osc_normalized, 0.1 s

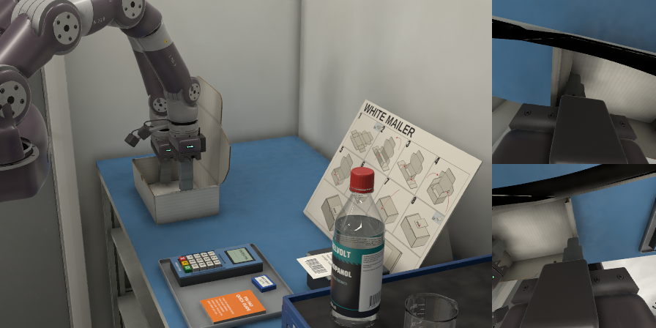R 448 64 867, 0 -1 -100, 0 -100 1, 0. L 446 268 805, 0 16 -99, 2 -99 -16, 0. Base. Camera 71 -1364 1494, 32 87 -37, 94 -35 -1

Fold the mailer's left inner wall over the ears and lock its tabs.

[0.000, 0.000, 0.000, 0.000, 0.000, 0.000, 1.00, 0.000, 0.000, 0.000, 0.000, 0.000, 0.000, 0.99, 0.000, 0.000, 0.000]
